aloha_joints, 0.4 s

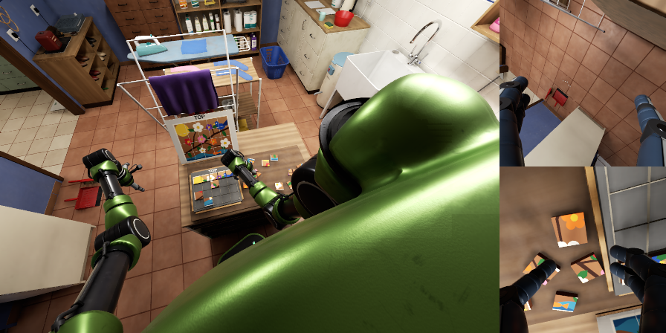R joints -1 3 83 -33 -104 -59, 451 -271 77, 5 2 -100, 53 85 5, 66, tips 0 -42 145, 12 41 147, -12 41 146. L joints 0 37 56 0 -104 0, 727 221 214, 48 0 -88, -88 0 -48, 126, tips 0 75 145, 12 -74 147, -12 -74 147. Torso joints 830. Base. Head -37 61. Camera 87 -39 987, 38 -29 -88, -60 -80 0
[0.000, 0.644, 0.980, 0.000, -1.822, -0.001, 1.00, 0.000, 0.075, 0.145, 0.012, -0.074, 0.147, -0.012, -0.074, 0.147, -0.012, 0.046, 1.446, -0.571, -1.812, -1.037, 0.53, 0.000, -0.042, 0.145, 0.012, 0.041, 0.147, -0.012, 0.041, 0.146, 0.830, 0.000, 0.000, 0.000, -0.641, 1.069]

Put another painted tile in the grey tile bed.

[0.000, 0.645, 0.978, 0.000, -1.821, -0.001, 1.00, 0.000, 0.075, 0.145, 0.012, -0.074, 0.147, -0.012, -0.074, 0.147, 0.310, -0.033, 1.530, -0.641, -1.706, -1.245, 0.53, 0.000, -0.042, 0.145, 0.012, 0.041, 0.147, -0.012, 0.041, 0.146, 0.830, 0.000, 0.000, 0.000, -0.640, 1.068]
